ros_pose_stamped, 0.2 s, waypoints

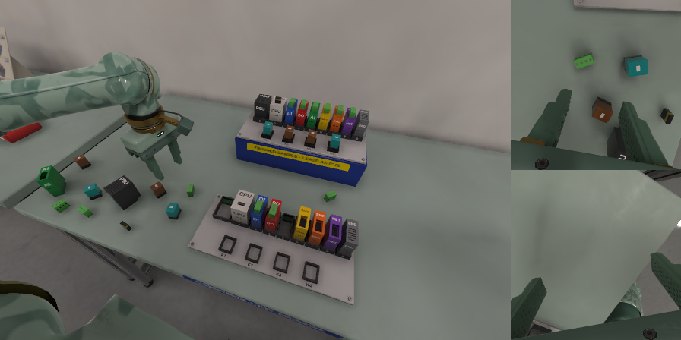R 452 -469 251, 0 0 -100, -70 -71 0, 110. L 406 358 120, 0 -1 -100, -99 13 0, 51. Base. Head 22 47. Camera 157 30 481, 64 26 -73, 37 -93 0
right_pose: {position: {x: 0.4518, y: -0.4688, z: 0.2510}, orientation: {x: -0.924, y: 0.381, z: 0.001, w: 0.002}}
right_gripper: {position: 0.1100}
left_pose: {position: {x: 0.4060, y: 0.3583, z: 0.1203}, orientation: {x: 0.661, y: -0.751, z: 0.003, w: 0.002}}
left_gripper: {position: 0.0508}
base: {forward: 0.0000, left: 0.0000, turn_left: 0.000}
head: {pan: 0.381, tilt: 0.813}

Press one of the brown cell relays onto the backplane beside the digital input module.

right_pose: {position: {x: 0.4521, y: -0.4691, z: 0.2507}, orientation: {x: -0.924, y: 0.381, z: 0.001, w: 0.002}}
left_pose: {position: {x: 0.4040, y: 0.4153, z: 0.1168}, orientation: {x: 0.651, y: -0.759, z: -0.001, w: 0.001}}
base: {forward: 0.0000, left: -0.0001, turn_left: 0.000}
